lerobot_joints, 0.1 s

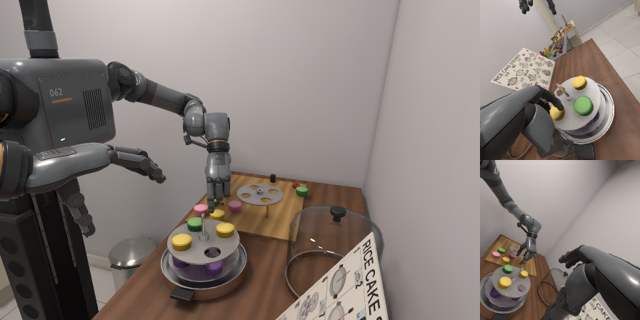R joints -7 46 35 130 109 -80 -34, 435 -290 332, 25 44 -86, 44 74 51, 96, tips 17 -13 122, 29 106 123, 6 107 125, -18 107 121. L joints 38 59 -52 127 66 -55 0, 473 51 152, 1 -1 -100, -37 93 -1, 39, tips 17 -8 124, 27 -84 125, 6 -44 75, -13 -40 67. Torso joints 762. Base. Camera 705 -627 544, -22 91 -35, 97 24 1
{"right_j1.pos": -7.5, "right_j2.pos": 46.1, "right_j3.pos": 35.4, "right_j4.pos": 130.1, "right_j5.pos": 109.3, "right_j6.pos": -79.9, "right_j7.pos": -34.2, "right_grip.pos": 100, "right_thumb_x.pos": 16.8, "right_thumb_y.pos": -12.7, "right_thumb_z.pos": 121.9, "right_index_x.pos": 29.1, "right_index_y.pos": 106.0, "right_index_z.pos": 123.5, "right_middle_x.pos": 5.6, "right_middle_y.pos": 107.0, "right_middle_z.pos": 124.6, "right_ring_x.pos": -18.0, "right_ring_y.pos": 106.8, "right_ring_z.pos": 121.1, "left_j1.pos": 38.2, "left_j2.pos": 59.1, "left_j3.pos": -52.0, "left_j4.pos": 126.9, "left_j5.pos": 65.6, "left_j6.pos": -55.3, "left_j7.pos": -0.4, "left_grip.pos": 41, "left_thumb_x.pos": 17.0, "left_thumb_y.pos": -8.5, "left_thumb_z.pos": 123.5, "left_index_x.pos": 26.9, "left_index_y.pos": -84.0, "left_index_z.pos": 124.9, "left_middle_x.pos": 5.6, "left_middle_y.pos": -44.0, "left_middle_z.pos": 74.5, "left_ring_x.pos": -13.1, "left_ring_y.pos": -40.2, "left_ring_z.pos": 66.8, "t1.pos": 761.9, "forward.pos": 0.0, "left.pos": 0.0, "turn_left.pos": 0.0}

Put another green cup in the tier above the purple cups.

{"right_j1.pos": -7.5, "right_j2.pos": 46.1, "right_j3.pos": 35.4, "right_j4.pos": 130.1, "right_j5.pos": 109.3, "right_j6.pos": -79.9, "right_j7.pos": -34.2, "right_grip.pos": 100, "right_thumb_x.pos": 16.8, "right_thumb_y.pos": -12.7, "right_thumb_z.pos": 121.9, "right_index_x.pos": 29.1, "right_index_y.pos": 105.9, "right_index_z.pos": 123.5, "right_middle_x.pos": 5.6, "right_middle_y.pos": 107.0, "right_middle_z.pos": 124.6, "right_ring_x.pos": -18.0, "right_ring_y.pos": 106.8, "right_ring_z.pos": 121.1, "left_j1.pos": 35.7, "left_j2.pos": 63.2, "left_j3.pos": -49.1, "left_j4.pos": 123.8, "left_j5.pos": 67.9, "left_j6.pos": -52.6, "left_j7.pos": -1.7, "left_grip.pos": 40, "left_thumb_x.pos": 17.0, "left_thumb_y.pos": -8.6, "left_thumb_z.pos": 123.5, "left_index_x.pos": 26.7, "left_index_y.pos": -84.2, "left_index_z.pos": 124.9, "left_middle_x.pos": 5.6, "left_middle_y.pos": -44.0, "left_middle_z.pos": 74.6, "left_ring_x.pos": -13.2, "left_ring_y.pos": -39.9, "left_ring_z.pos": 66.6, "t1.pos": 761.9, "forward.pos": 0.1, "left.pos": 0.0, "turn_left.pos": 0.0}
